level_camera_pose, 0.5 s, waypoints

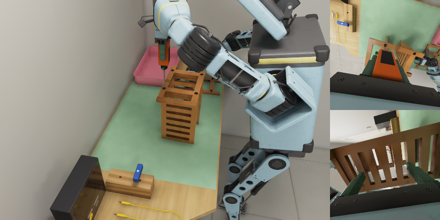R 117 821 1151, -26 0 -96, -1 100 0, 110. L -3 510 969, 0 100 -2, 21 2 98, 42. Base. Camera 992, 0 64 77, 100 0 0
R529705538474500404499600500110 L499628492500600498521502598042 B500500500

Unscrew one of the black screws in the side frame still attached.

R527705527 L499628492500600498521502598032
